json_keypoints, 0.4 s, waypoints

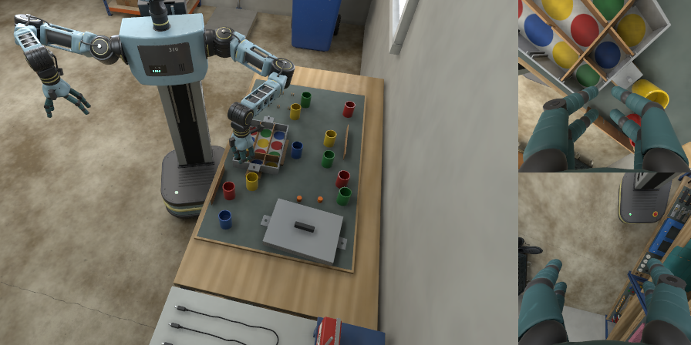R 296 -370 232, 0 0 -100, 0 100 0, 112, tips 19 -66 131, 19 66 131, -19 66 131, -19 -66 131. L 494 260 101, -1 0 -100, 91 41 -1, 16, tips 19 16 131, 19 -16 131, -19 -16 131, -19 16 131. Base. Camera 1359 204 1135, -60 8 -80, 13 99 1
{"right": {"points": [296.6, -370.1, 351.9, 296.5, -435.9, 231.8, 296.4, -304.2, 231.9], "thumb": [18.6, -65.8, 131.2], "index": [18.6, 65.7, 131.2], "middle": [-18.6, 65.7, 131.2], "ring": [-18.6, -65.7, 131.2]}, "left": {"points": [495.2, 259.9, 221.2, 511.0, 267.4, 101.1, 478.0, 252.4, 101.3], "thumb": [18.9, 16.4, 131.1], "index": [18.6, -16.1, 130.9], "middle": [-18.6, -16.3, 130.9], "ring": [-18.6, 15.8, 130.7]}, "base": [0.0, 0.0, 0.000]}

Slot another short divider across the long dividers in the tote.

{"right": {"points": [296.5, -370.4, 351.7, 296.5, -436.2, 231.7, 296.4, -304.5, 231.8]}, "left": {"points": [519.1, 203.2, 220.9, 530.2, 217.7, 100.9, 507.4, 189.1, 100.9], "thumb": [18.9, 16.5, 131.1], "index": [18.6, -16.7, 130.8], "middle": [-18.6, -16.4, 130.8], "ring": [-18.6, 15.9, 130.6]}}
